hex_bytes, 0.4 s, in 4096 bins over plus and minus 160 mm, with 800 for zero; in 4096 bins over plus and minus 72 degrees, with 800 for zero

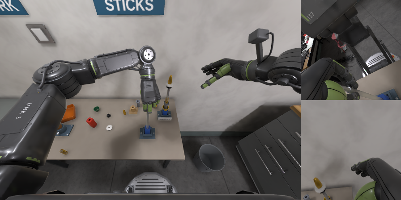R 220 269 359, -63 74 23, 34 0 94, 96, tips 15 -12 123, 21 106 124, 4 106 125, -13 107 122, -28 104 102. L -17 400 300, 1 100 0, -14 0 99, 7, tips 16 -35 125, 23 -54 125, 7 -61 126, -10 -43 57, -21 -41 52. Base. Head 0 49. Camera 673, 0 75 66, 100 0 0

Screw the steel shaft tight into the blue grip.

80A7FF80880080080000080080080080080080080080080080080080080080080080C8107FE7FC80336CC117F384D7FE80C7938058007D07FF8058148567FA81483D800800800800800
